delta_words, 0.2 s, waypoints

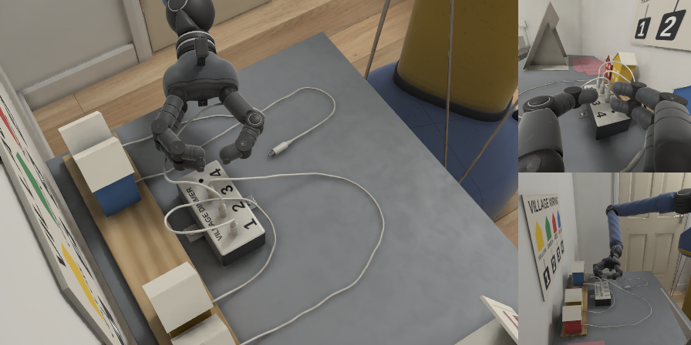R -73 730 456, 16 10 -98, -98 -4 -17, 19, tips 0 -22 159, 15 20 160, -15 20 160. Camera 813, -1 86 51, 100 1 0

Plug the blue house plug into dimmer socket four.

R right 9 up 8 away 9 tipaway 3 ccw 7 tipleft 6 close 1t500499500i500500500m500500499
